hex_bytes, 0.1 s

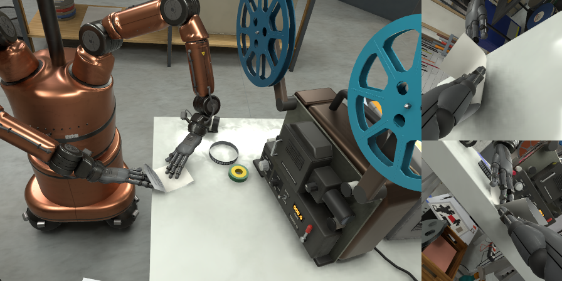R -163 856 664, 33 94 2, 94 -33 8, 25, tips 47 87 62, 22 121 81, 4 129 85, -15 122 82. L 4 838 765, 6 99 -14, 53 9 84, 26, tips 47 -87 63, 22 -122 79, 3 -130 82, -15 -121 82. Camera 1579, 7 68 73, 99 -11 0

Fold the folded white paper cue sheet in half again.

81C83C7FB800800800B16800800800800800800800800800800800800800800800800800800B4C800800800800800800800800800800800800
